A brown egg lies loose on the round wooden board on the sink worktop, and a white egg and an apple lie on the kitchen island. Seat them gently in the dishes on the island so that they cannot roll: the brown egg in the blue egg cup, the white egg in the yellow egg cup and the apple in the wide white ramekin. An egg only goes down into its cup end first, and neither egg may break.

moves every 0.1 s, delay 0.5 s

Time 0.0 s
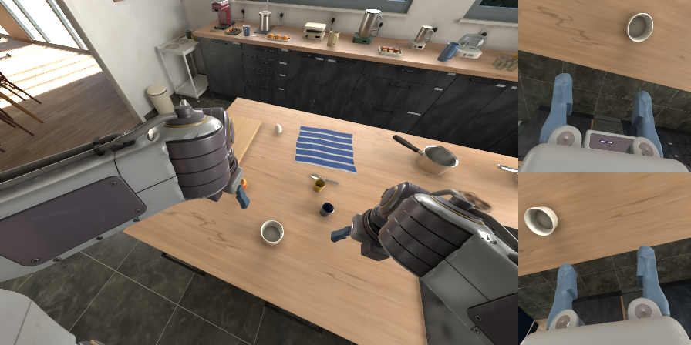C554 R554604274500600500593500464072e561537214 L482586294500600500593500464072e441531248

hold
B499501502
B496502506
B491504511
B486506517
B482508524
B478509530
B474511535
B470513540
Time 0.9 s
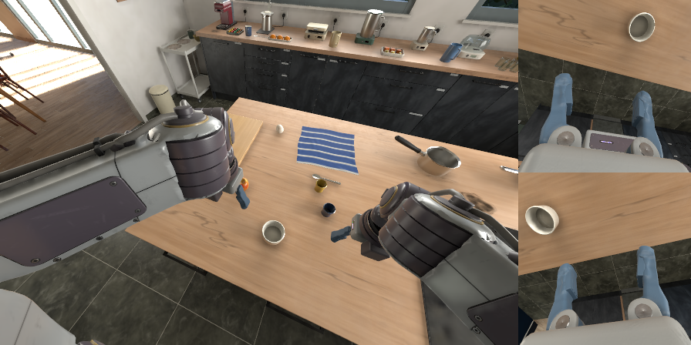C554 R554604274500600500593500464072e561537214 L482586294500600500593500464072e441531248

B466514545
B462515550
B458517555
B455518559
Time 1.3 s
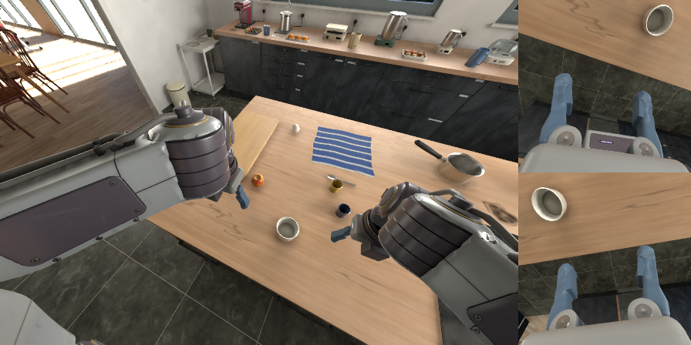C554 R554604274500600500593500464072e561537214 L482586294500600500593500464072e441531248

B452519563
B449520567
B447521571
B444522574
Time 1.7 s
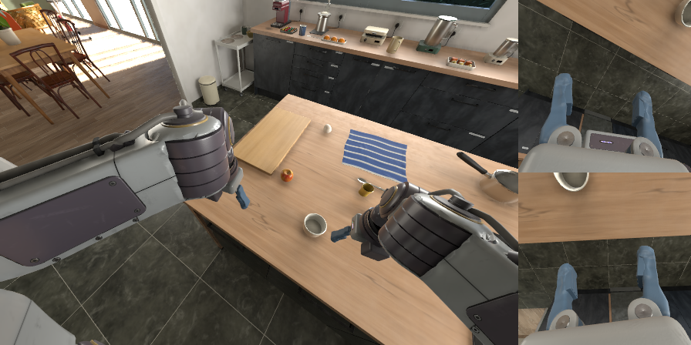C554 R554604274500600500593500464072e563537214 L482586294500600500593500464072e444531251

B442522577
B440523579
B438523581
B436524583
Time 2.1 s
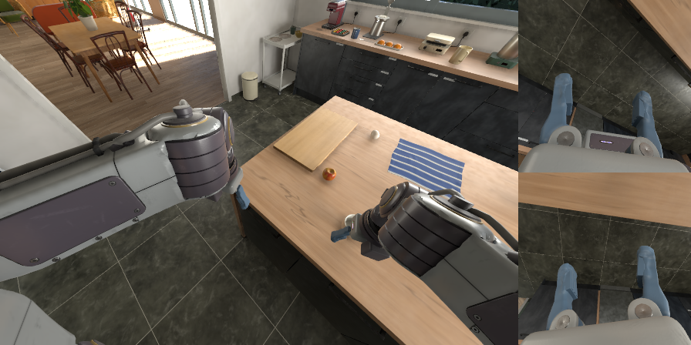C554 R554604274500600500593500464072e561537214 L482586294500600500593500464072e441531248

B436524584
B436524584
B435524585
B435524585
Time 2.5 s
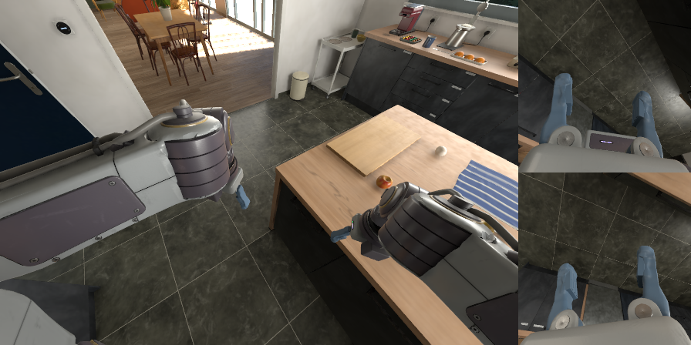C554 R554604274500600500593500464072e561537214 L482586294500600500593500464072e441531248

B435524585
B436524584
B437524582
B439523580
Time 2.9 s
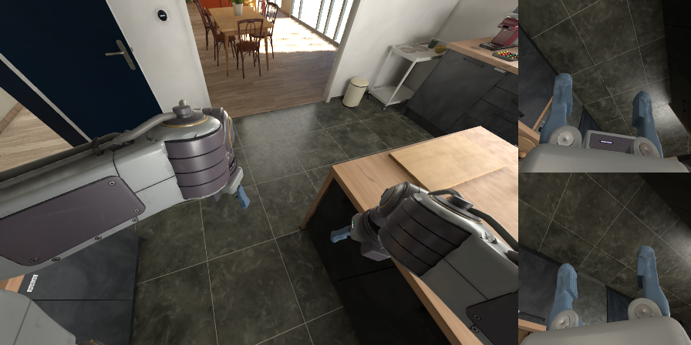C554 R554604274500600500593500464072e561537214 L482586294500600500593500464072e441531248

B440522579
B442522577
B444522573
B447521570
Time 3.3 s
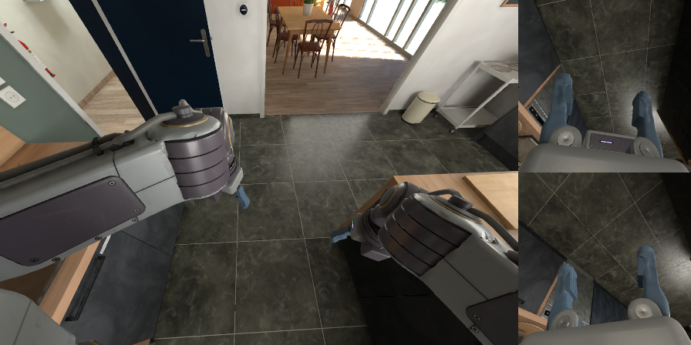C554 R554604274500600500593500464072e561537214 L482586294500600500593500464072e441531248

B450520567
B452519563
B455518559
B459516554
